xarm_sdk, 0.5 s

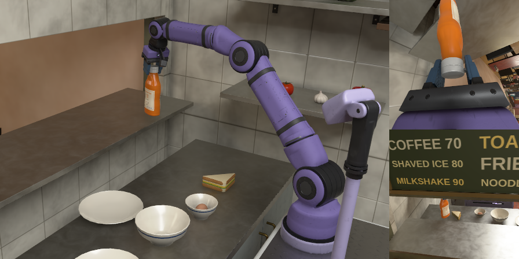R 1005 -307 435, 30 -17 -94, 50 87 0, 43. Camera -6 1253 904, 43 -83 -36, -88 -47 5
arm.set_servo_cartesian([1005.5, -306.8, 435.1, 179.7, 20.1, 150.1])
arm.set_gripper_position(387)

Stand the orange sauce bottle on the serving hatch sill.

arm.set_servo_cartesian([1068.7, -223.8, 421.4, 179.4, 20.1, 168.2])
arm.set_gripper_position(298)
